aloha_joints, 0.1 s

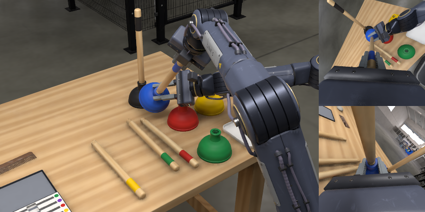R joints 29 71 65 79 48 -15 10, 744 -46 129, 81 53 -24, 53 -51 67, 31. L joints -25 23 10 74 -29 54 -39, 579 22 325, 61 -26 -75, -79 -32 -53, 21. Torso joints 406. Camera -97 790 869, 59 -59 -56, -72 -69 -3
[-0.430, 0.407, 0.166, 1.284, -0.512, 0.939, -0.688, 0.19, 0.500, 1.231, 1.142, 1.379, 0.843, -0.257, 0.175, 0.28, 0.406]

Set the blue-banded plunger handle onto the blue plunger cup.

[-0.385, 0.397, 0.242, 1.323, -0.588, 0.921, -1.132, 0.10, 0.501, 1.232, 1.145, 1.380, 0.838, -0.259, 0.175, 0.24, 0.406]
